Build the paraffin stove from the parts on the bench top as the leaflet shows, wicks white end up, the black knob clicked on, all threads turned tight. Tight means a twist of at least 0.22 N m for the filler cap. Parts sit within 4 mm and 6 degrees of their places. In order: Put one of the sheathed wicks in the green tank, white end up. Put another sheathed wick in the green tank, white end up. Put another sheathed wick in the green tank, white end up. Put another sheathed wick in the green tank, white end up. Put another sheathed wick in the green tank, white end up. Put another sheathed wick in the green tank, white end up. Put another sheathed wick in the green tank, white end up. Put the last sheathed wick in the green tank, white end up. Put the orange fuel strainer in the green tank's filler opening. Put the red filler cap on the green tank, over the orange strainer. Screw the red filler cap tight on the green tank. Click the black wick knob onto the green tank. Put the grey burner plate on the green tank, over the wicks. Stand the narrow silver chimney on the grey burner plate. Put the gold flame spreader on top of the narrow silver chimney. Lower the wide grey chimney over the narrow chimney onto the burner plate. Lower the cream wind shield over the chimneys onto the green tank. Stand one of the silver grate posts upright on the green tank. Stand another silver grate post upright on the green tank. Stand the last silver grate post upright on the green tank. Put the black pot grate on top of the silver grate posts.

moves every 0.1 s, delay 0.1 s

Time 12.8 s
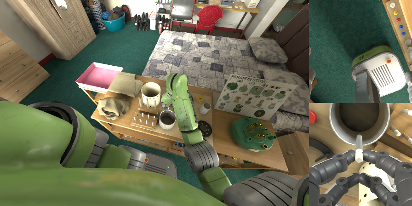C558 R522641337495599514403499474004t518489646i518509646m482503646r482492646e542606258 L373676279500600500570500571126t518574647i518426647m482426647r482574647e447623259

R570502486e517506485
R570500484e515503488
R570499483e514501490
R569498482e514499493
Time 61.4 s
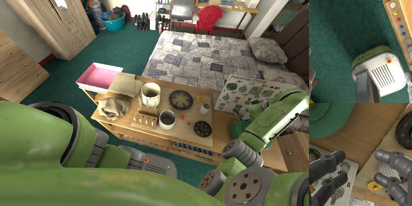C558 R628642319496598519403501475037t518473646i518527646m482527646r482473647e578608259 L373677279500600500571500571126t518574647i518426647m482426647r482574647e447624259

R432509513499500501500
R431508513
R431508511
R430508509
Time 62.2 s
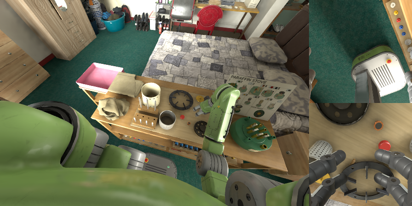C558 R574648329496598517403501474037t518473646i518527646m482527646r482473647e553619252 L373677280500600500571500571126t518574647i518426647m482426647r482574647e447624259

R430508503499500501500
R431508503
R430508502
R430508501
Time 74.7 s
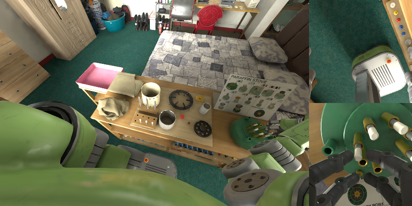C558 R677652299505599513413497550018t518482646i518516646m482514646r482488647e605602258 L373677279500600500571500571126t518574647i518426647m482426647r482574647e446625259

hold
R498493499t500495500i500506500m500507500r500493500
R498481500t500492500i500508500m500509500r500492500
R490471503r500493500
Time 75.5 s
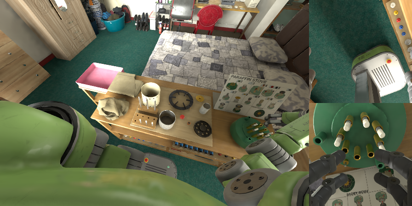C558 R668639302505599514412498547037t518473646i518526646m482527647r482473647e600601259 L373677279500600500571500571126t518574647i518426647m482426647r482574647e446625259

R434499525499493501500
R435499526499492501500
R435499526500492501500
R435500524500492501500
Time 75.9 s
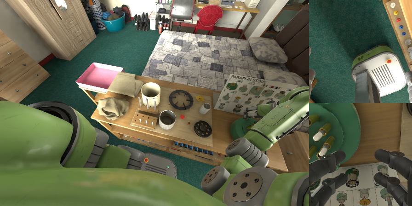C558 R638638315504599514407499536038t518473646i518527646m482527647r482473647e584606260 L373677279500600500571500571126t518574647i518426647m482426647r482574647e446625259

R434501522500492501500
R433502520500493501500
R432504517499493501500
R431505514499493501500
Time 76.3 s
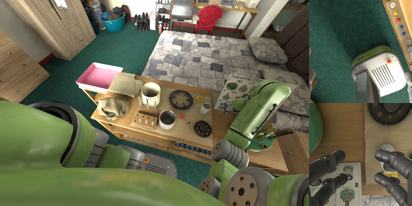C558 R611638324503599514404499526038t518473646i518527646m482527647r482473647e570610260 L373677279500600500571500571126t518574647i518426647m482426647r482574647e446625259

R432506512500494501500
R432507509500494501500
R431509507500494501500
R431509506500494501500
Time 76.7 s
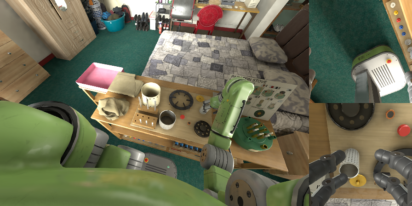C558 R582641329502599514402500518038t518473646i518527646m482527647r482473647e558614257 L373677279500600500571500571126t518574647i518426647m482426647r482574647e446625259

R431510504500493501500
R431510503500492501500
R431511502500492501500
R431512501500491501500
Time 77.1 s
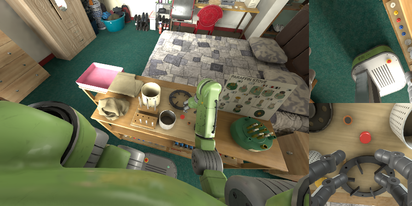C558 R553645331501599514400500507038t518473646i518527646m482527647r482473647e550618255 L373677279500600500571500571126t518574647i518426647m482426647r482574647e446625259

R432512499500491501500
R432512498500491501500
R432512498500492501500
R432512497500492501500
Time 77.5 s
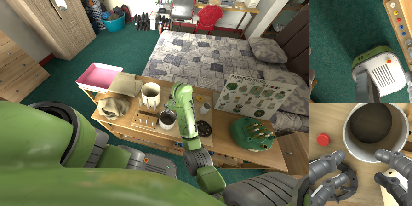C558 R524650332500599514400501495038t518473646i518527646m482527647r482473647e542622256 L373677279500600500571500571126t518574647i518426647m482426647r482574647e446625259

R432513496500492501500
R431513496500492501500
R432513495501492501500
R436512495501493502500
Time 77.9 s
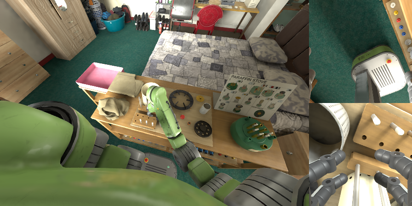C558 R495656331499599513401501484038t518473646i518527646m482527647r482473647e532624260 L373677279500600500571500571126t518574647i518426647m482426647r482574647e447625259

R443511494500494502500
R455509495500495501500
R468506496501496501500
R482503497
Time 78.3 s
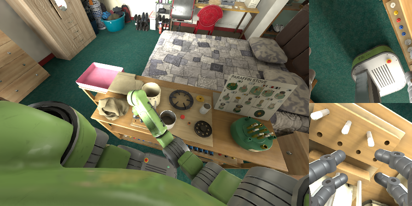C558 R473660329498599513403501476038t518473646i518527646m482527647r482473647e522623264 L373677279500600500571500571126t518574647i518426647m482426647r482574647e447625259

R493501498
R499501498500499501500
hold
hold
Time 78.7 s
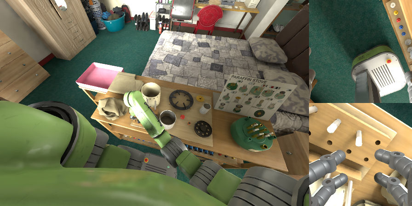C558 R470661329497599513403500474038t518473646i518527646m482527647r482473647e519623265 L373677279500600500571500571126t518574647i518426647m482426647r482574647e447625259

hold
hold
R502499499
hold
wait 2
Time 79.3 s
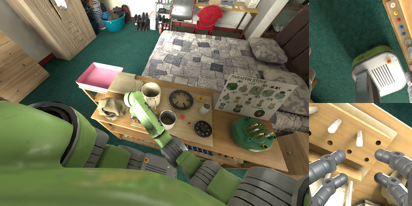C558 R470661329496599513403500474038t518473646i518527646m482527647r482473647e520623265 L373677279500600500571500571126t518574647i518426647m482426647r482574647e447625259

R501510497t500502500i500498500m500497500r500503500
R501520497t500504500i500495500m500495500r500505500
R501522497t500504500
R501517498t500504500i500496500m500495500r500505500
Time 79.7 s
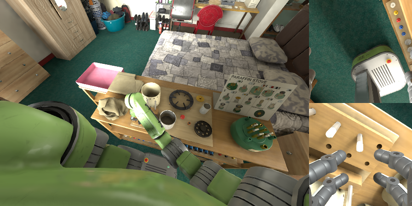C558 R470666328497599513403500474034t518475646i518525646m482525647r482475647e520625264 L373677279500600500571500571126t518574647i518426647m482426647r482574647e447625259

R501510499t500504500i500496500m500495500r500505500
R501503499t500504500i500496500m500495500r500505500
Rt500504500i500496500m500495500r500505500
Rt500504500i500496500m500495500r500505500
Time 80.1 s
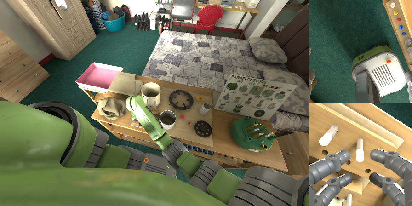C558 R470670328497599513403500474024t518480646i518520646m482519647r482481647e521626263 L373677279500600500571500571126t518574647i518426647m482426647r482574647e447625259

Rt500504500i500496500m500495500r500505500
Rt500504500i500496500m500495500r500505500
Rt500504500i500496500m500495500r500505500
Rt500504500i500496500m500495500r500505500
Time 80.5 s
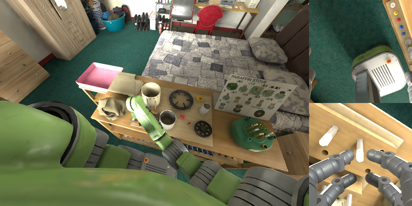C558 R470670328496599513403500474014t518485646i518515646m482514647r482487647e521627263 L373677279500600500571500571126t518574647i518426647m482426647r482574647e447625259

Rt500504500i500496500m500495500r500505500
Rt500504500i500495500m500495500r500505500
Rt500499500i500501500m500495500r500505500
Rt500503498i500494497m500495497r500505497
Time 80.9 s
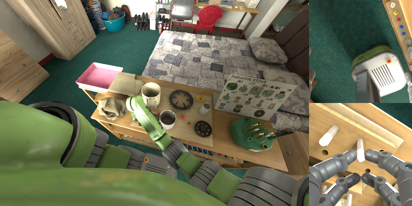C558 R470670328496599513403500474007t518489647i518512647m482508647r482492647e521627263 L373677279500600500571500571126t518574647i518426647m482426647r482574647e447625259

Rt500508496i500488494m500490494r500510494
Rt500512494i500483492m500485491r500515491
Rt500511496m500486493r500514493
Ri500485494
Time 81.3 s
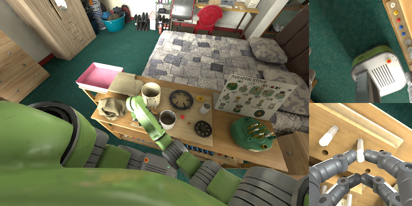C558 R470670328496599513403500474005t518490646i518511646m482506645r482495645e521627263 L373677279500600500571500571126t518574647i518426647m482426647r482574647e447625259

R501498499t500510496
R501487499
R501474499
R502462499
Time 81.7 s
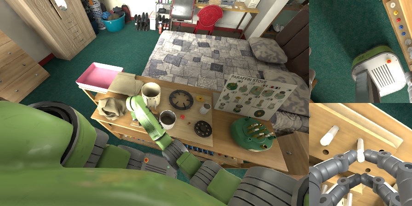C558 R470668328496599513403500474005t518490646i518511646m482506645r482495645e521626263 L373677279500600500571500571126t518574647i518426647m482426647r482574647e447625259

R507456500500501500500
R522458502500503500500
R539465505499506499500
R554473507499508499500
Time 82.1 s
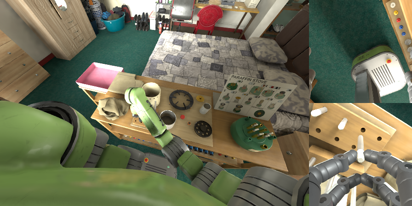C558 R474652329496599514403499476005t518490646i518511646m482506645r482495645e521621265 L373677279500600500571500571126t518574647i518426647m482426647r482574647e447625259

R563480508500509499500
R568485508500509499500
R569487506499509499500
R569489504499508499500
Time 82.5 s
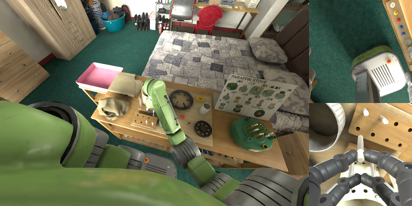C558 R499642332498599515401499488005t518490646i518511646m482506645r482495645e532617263 L373677279500600500571500571126t518574647i518426647m482426647r482574647e447625259

R570491503499508499500
R570493501500507499500
R571495500500506499500
R571496499500505499500
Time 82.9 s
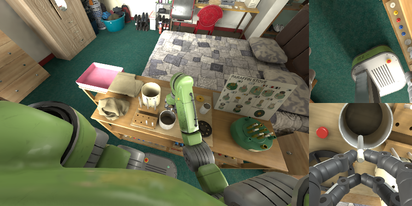C558 R528638334499599514400499499005t518490646i518511646m482506645r482495645e542614259 L373677279500600500571500571126t518574647i518426647m482426647r482574647e446625259

R571497498499505499500
R571498497499505499500
R571498497500505499500
R571498497500505498500
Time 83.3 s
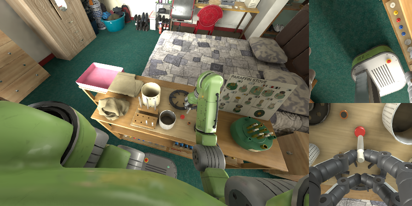C558 R557637334499599514400499506005t518490646i518511646m482506645r482495645e551612258 L373677279500600500571500571126t518574647i518426647m482426647r482574647e446625259

R570499496500505498500
R571499496500504499500
R571499495500504499500
R570499495500504499500
